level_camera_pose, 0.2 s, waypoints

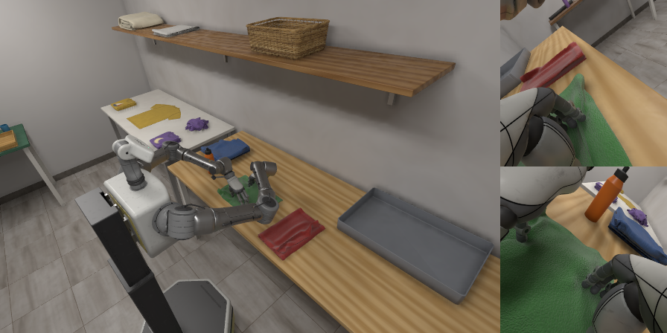R -65 1110 1303, -1 100 1, -65 -2 76, 101, tips 9 -7 134, 25 109 135, 7 110 135, -12 110 132. L -178 1110 1207, 2 100 -2, -65 3 76, 101, tips 9 8 134, 25 -110 136, 6 -109 136, -11 -110 131. Base. Camera 1131, -5 58 81, 100 9 0
R484778576499600501435498576101t500500500i500500500m500500500r500500500 L456778552502600498435503576101t500500500i500500500m500500500r500500500 B500500500

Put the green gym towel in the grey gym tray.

R484778576499600501435498576096t500504501i500497501m500498500r500496500 L456778552502600498435503576096t500495501i500502500m500501500r500504500 B500501500
